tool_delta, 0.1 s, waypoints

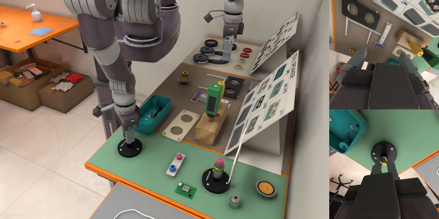R -125 600 618, 0 100 0, 49 0 -87, 21. L 246 411 905, 0 100 0, -20 0 -98, 94. Base. Camera 1462, 0 61 79, 100 0 0

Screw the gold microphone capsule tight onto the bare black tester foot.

R500500501499500574479 L499500500500500500500 B500500500
